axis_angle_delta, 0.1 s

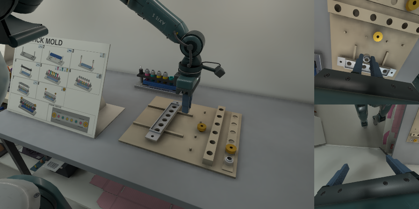R 317 -153 492, 0 0 -100, 0 100 0, 110. L 299 497 73, 0 0 -100, -33 -94 0, 21. Base. Camera 246 -42 425, -7 84 -54, 100 8 0

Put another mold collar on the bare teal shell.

right position: 0.0 0.0 0.0
left position: -1.2 5.2 0.8; rotation: 0.96 0.26 0.05 0.1; gripper: 1.0
base: 0.0 0.0 0.0
